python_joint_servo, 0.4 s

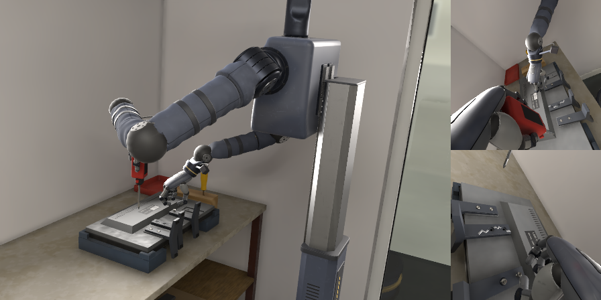R joints 24 26 -60 84 30 -40 7, 471 -48 111, 0 1 -100, 72 70 1, 10, tips 17 29 106, 18 65 108, 6 43 74, -10 40 66, -21 39 60. L joints 37 54 -49 109 84 -62 -37, 456 177 330, 0 -2 -100, -26 97 -2, 36, tips 15 -22 124, 20 -73 125, 5 -73 125, -12 -69 122, -28 -69 109. Torso joints 927. Base. Camera -423 1335 794, 43 -86 -27, -88 -47 7
right.servo_j([0.415, 0.447, -1.053, 1.470, 0.522, -0.691, 0.130])
right.gripper.move(0.010)
right.move_thumb(0.017, 0.029, 0.106)
right.move_index(0.018, 0.065, 0.108)
right.move_middle(0.006, 0.043, 0.074)
right.move_ring(-0.010, 0.040, 0.066)
right.move_little(-0.021, 0.039, 0.060)
left.servo_j([0.650, 0.947, -0.854, 1.904, 1.461, -1.084, -0.638])
left.gripper.move(0.036)
left.move_thumb(0.015, -0.022, 0.124)
left.move_index(0.020, -0.073, 0.125)
left.move_middle(0.005, -0.073, 0.125)
left.move_ring(-0.012, -0.069, 0.122)
left.move_little(-0.028, -0.069, 0.109)
torso.move(0.927)
base.move(0.000, 0.000, 0.000)

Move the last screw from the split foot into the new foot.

right.servo_j([0.370, 0.537, -0.946, 1.635, 0.652, -0.685, 0.231])
right.gripper.move(0.053)
right.move_thumb(0.016, 0.000, 0.124)
right.move_index(0.015, 0.094, 0.125)
right.move_little(-0.021, 0.039, 0.059)
left.servo_j([0.650, 0.948, -0.853, 1.907, 1.461, -1.084, -0.636])
left.gripper.move(0.021)
left.move_thumb(0.016, -0.051, 0.115)
left.move_index(0.020, -0.055, 0.121)
left.move_middle(0.005, -0.064, 0.123)
left.move_ring(-0.011, -0.063, 0.120)
base.move(0.000, 0.000, 0.001)
